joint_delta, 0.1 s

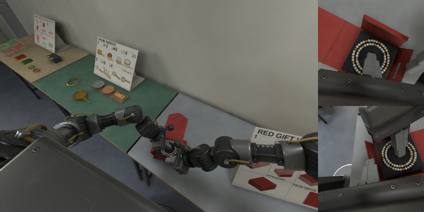R joints 73 6 -121 100 -18 -16 -107, 364 109 59, -6 64 -77, 100 10 0, 0. L joints 29 37 -50 106 -63 -32 -124, 441 143 31, 20 -47 -86, -92 -39 0, 0. Torso joints 832. Base. Camera 120 36 726, 59 30 -75, 46 -89 0

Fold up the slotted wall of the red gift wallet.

R496503509514497460536500 L528491519486465508537514 B500500500
